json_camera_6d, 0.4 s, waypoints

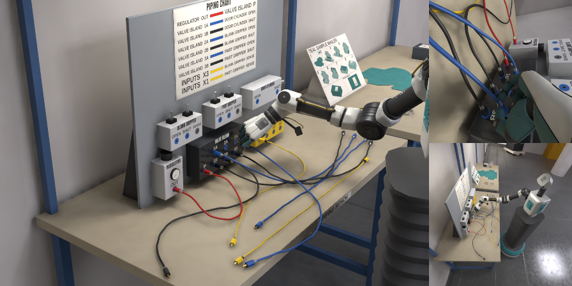R 105 12 2131, -51 54 67, -60 33 -73, 3, tips 16 34 106, 21 57 109, 6 46 62, -10 43 55, -22 42 51. Base. Camera 963, -1 -92 -40
{"arm": {"position": [0.105, 0.012, 2.131], "rotation": [0.612, 0.774, -0.161, -0.605, 0.326, -0.727], "gripper": 0.003, "thumb": [0.016, 0.034, 0.106], "index": [0.021, 0.057, 0.109], "middle": [0.006, 0.046, 0.062], "ring": [-0.010, 0.043, 0.055], "little": [-0.022, 0.042, 0.051]}, "base": [0.000, 0.000, 0.000]}

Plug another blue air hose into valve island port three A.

{"arm": {"position": [0.105, 0.012, 2.131], "rotation": [0.612, 0.775, -0.161, -0.605, 0.327, -0.726], "gripper": 0.001, "thumb": [0.019, 0.044, 0.102], "index": [0.021, 0.047, 0.103], "middle": [0.007, 0.045, 0.063], "ring": [-0.011, 0.041, 0.056], "little": [-0.022, 0.042, 0.051]}, "base": [0.000, 0.000, -0.001]}
